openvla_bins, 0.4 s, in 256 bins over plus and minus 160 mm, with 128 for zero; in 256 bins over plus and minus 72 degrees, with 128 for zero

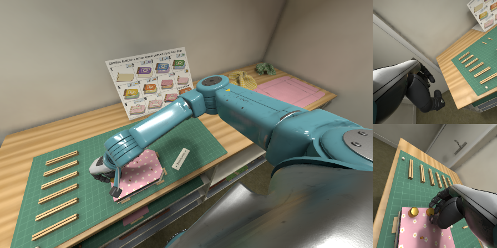R -252 187 459, -1 68 74, -99 -12 10, 12, tips 8 34 122, 25 64 126, 6 57 123. L -504 186 50, 0 68 73, 60 58 -54, 13, tips 17 -27 107, 17 -67 108, 6 -44 74. Base. Head -37 47. Camera 518, 0 -68 -73

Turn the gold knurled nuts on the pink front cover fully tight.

128 128 127 128 128 128 76 136 122 130 127 128 128 129 132 130 128 128 128 128 128 128 35 128 128 128 128 128 128 128 128 128 128 128 128 128 128
